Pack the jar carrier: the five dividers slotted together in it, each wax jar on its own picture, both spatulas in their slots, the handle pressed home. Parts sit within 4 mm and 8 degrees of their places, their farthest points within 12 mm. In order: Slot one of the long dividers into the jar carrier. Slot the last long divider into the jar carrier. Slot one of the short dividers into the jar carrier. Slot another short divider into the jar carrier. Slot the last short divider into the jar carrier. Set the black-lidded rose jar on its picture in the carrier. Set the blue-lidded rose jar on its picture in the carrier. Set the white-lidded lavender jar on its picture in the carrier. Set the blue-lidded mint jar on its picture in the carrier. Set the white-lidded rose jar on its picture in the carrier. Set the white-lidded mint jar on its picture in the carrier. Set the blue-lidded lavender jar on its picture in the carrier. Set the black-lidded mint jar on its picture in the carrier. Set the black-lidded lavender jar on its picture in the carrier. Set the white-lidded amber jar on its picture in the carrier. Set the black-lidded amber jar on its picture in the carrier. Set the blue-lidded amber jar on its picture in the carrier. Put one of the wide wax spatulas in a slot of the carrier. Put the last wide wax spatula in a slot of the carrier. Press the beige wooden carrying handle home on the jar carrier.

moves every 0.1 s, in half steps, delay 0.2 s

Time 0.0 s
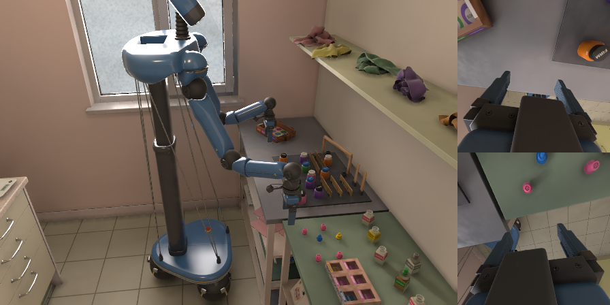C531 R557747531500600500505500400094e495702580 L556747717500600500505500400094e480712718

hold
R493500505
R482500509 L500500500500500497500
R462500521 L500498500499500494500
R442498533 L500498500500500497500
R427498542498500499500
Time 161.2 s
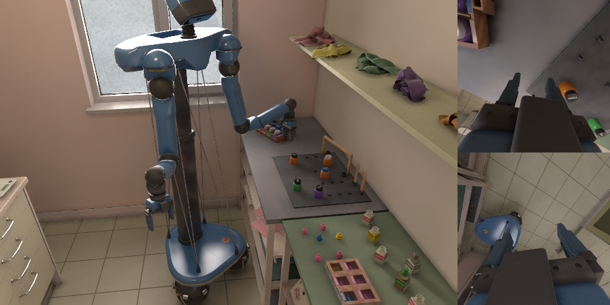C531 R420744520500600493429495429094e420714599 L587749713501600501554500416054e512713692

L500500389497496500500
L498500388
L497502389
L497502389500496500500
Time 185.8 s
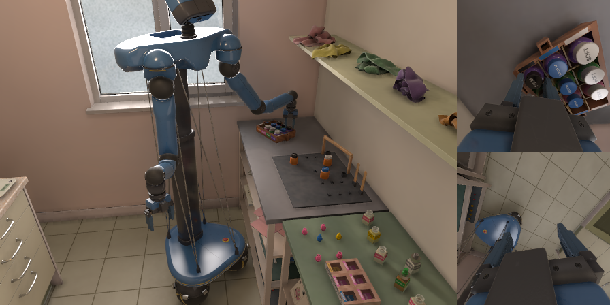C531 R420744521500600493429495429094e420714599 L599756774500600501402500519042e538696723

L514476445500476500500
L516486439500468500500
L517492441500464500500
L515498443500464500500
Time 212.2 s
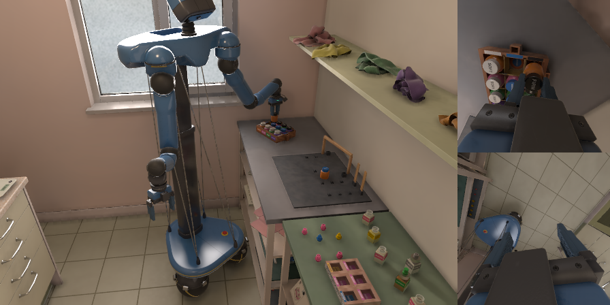C531 R418744537500600493429495429094e418714615 L578748809500600501587500550035e528696746

L500530500
L500532500
L500526500
L498522499
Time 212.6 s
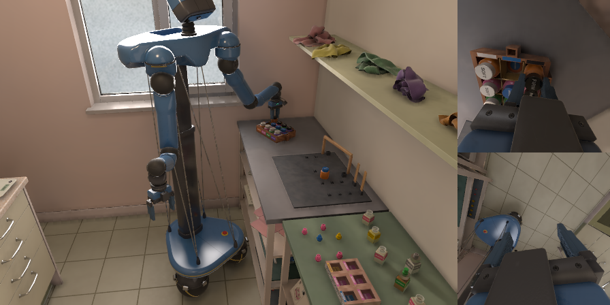C531 R418744537500600493429495429094e418714615 L578755809500600500587500550035e528696746

L498516499
L500510500500500500510
L500504500500500500507
L500502500
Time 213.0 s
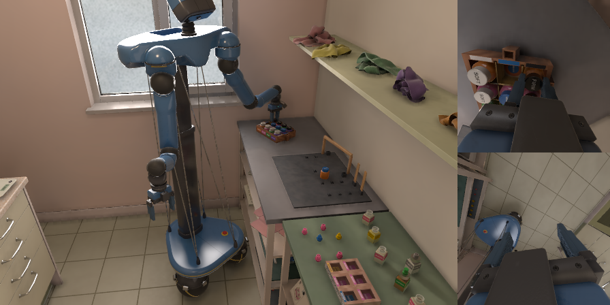C531 R418744537500600493429495429094e418714615 L578760809500600500587500550035e528696746

hold
hold
hold
hold
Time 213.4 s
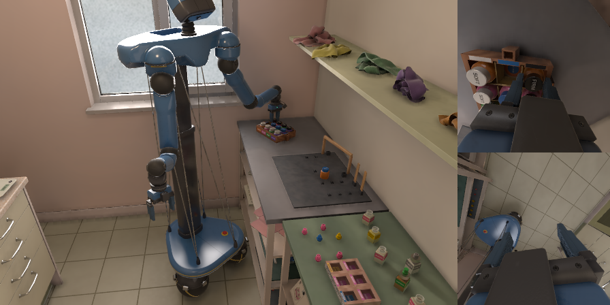C531 R418744537500600493429495429094e418714615 L578760809500600500587500550042e528696746

hold
L500484500
L501470498500500500512
L504462488
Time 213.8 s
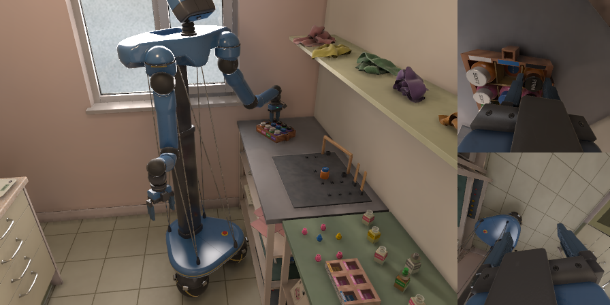C531 R418744536500600493429495429094e418714615 L578760809500600500587500550042e528696746

L507462472
L516470446
L523478421500502500500
L529486405
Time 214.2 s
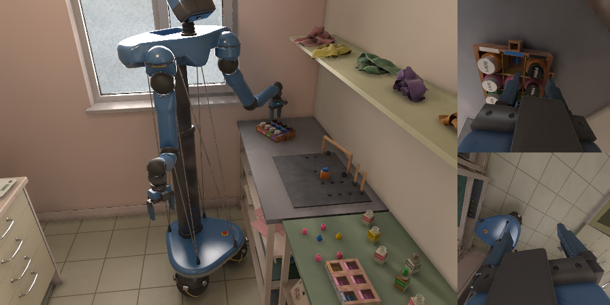C531 R418744537500600493429495429094e418714615 L579751804500600500587500550054e528698744

L531492399500502500500
L531496396
L531500396499504502500
L532502397
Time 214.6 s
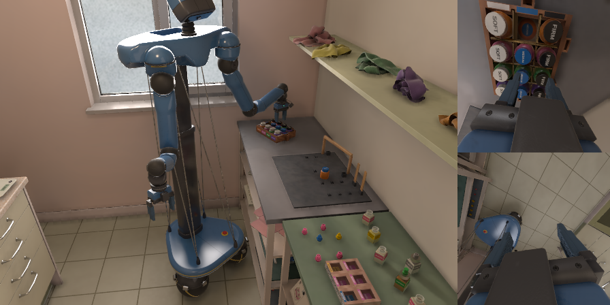C531 R418744536500600493429495429094e418714615 L585749783500600501587500549054e526703732

L532500397498502499500
L531500399498502499500
L529500397498504499500
L531500396
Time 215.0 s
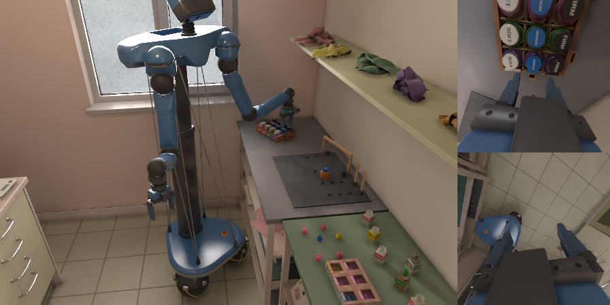C531 R418744537500600493429495429094e418714615 L593749760500600501588500547054e525707722

L531500396499502502500
L532498397499502502500
L532500397498504499500
L532500397
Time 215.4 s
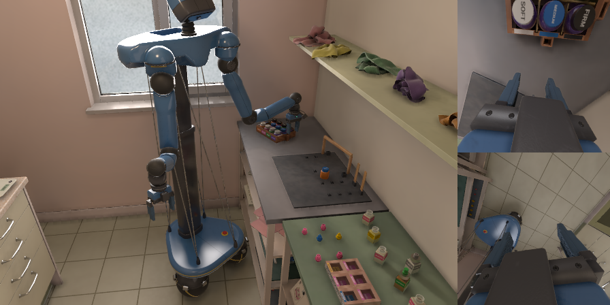C531 R418744536500600493429495429094e418714615 L599749737500600501589500545054e525708714

L531500396500502500500
L531498396500504500500
L532500397
L532500397498502499500
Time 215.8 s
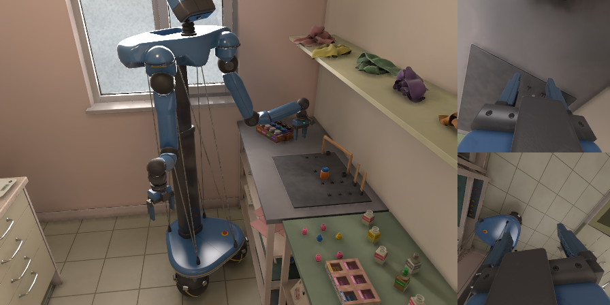C531 R418744537500600493429495429094e418714615 L606749714500600501590500543054e528708707

L532498397498502499500
L529500397498504499500
L531500396
L532498397499502502500
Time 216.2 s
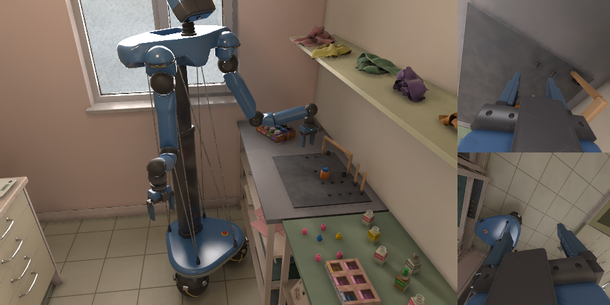C531 R418744536500600493429495429094e418714615 L613749691500600501591499541054e534705700

L532498397499504502500
L531500396
L531500399498502499500
L529500405498502499500
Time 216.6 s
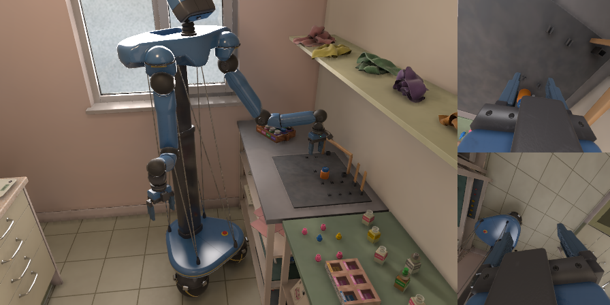C531 R418744536500600493429495429094e418714615 L620749668499600501592500539054e543699691

L524502416
L520506434
L516508449
L509512466
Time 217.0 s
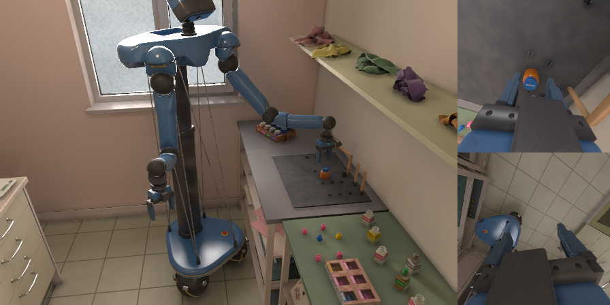C531 R418744536500600493429495429094e418714615 L626750648499600500593500538054e552690680

L505512484
L502508494
hold
hold
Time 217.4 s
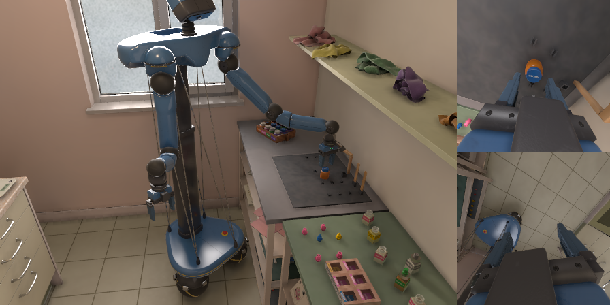C531 R418744536500600493429495429094e418714615 L628752642500600500593500538054e556684675

hold
hold
L500510500500502500500
L502520501
L502528501
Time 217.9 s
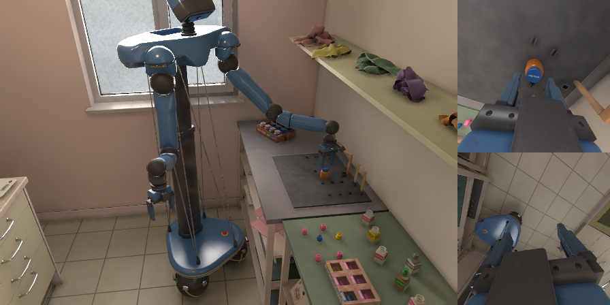C531 R418744536500600493429495429094e418714615 L628753642500600500593500538054e556684675

L502532501500502497500
L500526500
L500516500500500500500
L500508500
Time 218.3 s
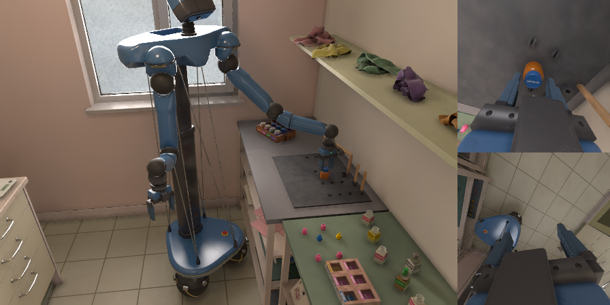C531 R418744536500600493429495429094e418714615 L628759642501600500593499536054e557683674

hold
hold
L500498500500500500460
L500498500500500500460
L500498500500500500460
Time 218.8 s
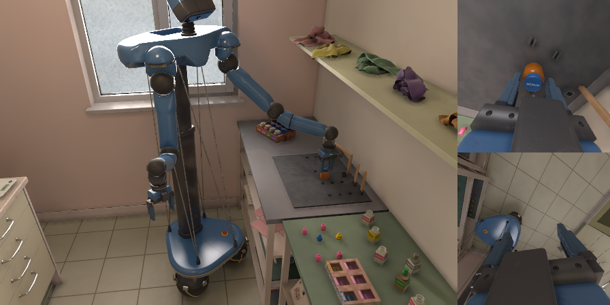C531 R418744536500600493429495429094e418714615 L628761642500600500593500536054e558682674

hold
L500500500500500500460
L500500500500500500464
hold
hold
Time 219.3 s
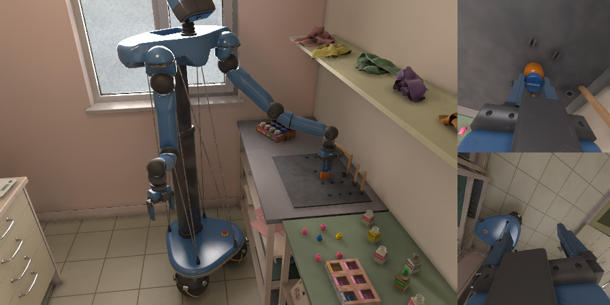C531 R418744536500600493429495429094e418714615 L628761642500600500593500536035e558682674

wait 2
L499486502
L497468503
L496440512500504500500
L490422528500508500500
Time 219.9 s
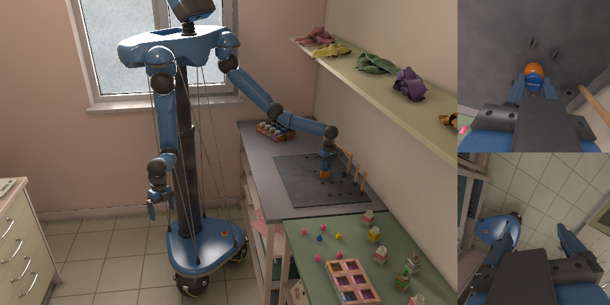C531 R418744536500600493429495429094e418714615 L628759642500600500593500536035e557683674

L480424553500514500500
L468438577500520500500
L464460592502524501500
L463478599502526501500
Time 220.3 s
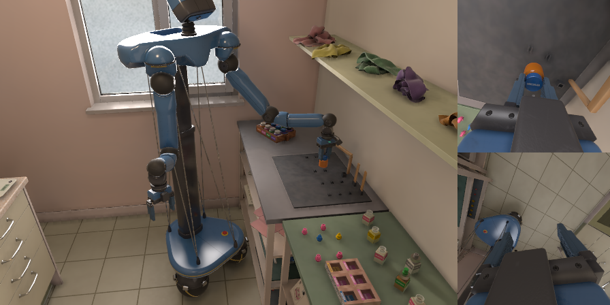C531 R418744536500600493429495429094e418714615 L625743650501600500596499529035e552690679

L462490601502528501500
L461496602500528500500
L461500602500526500500
L461500602500526497500
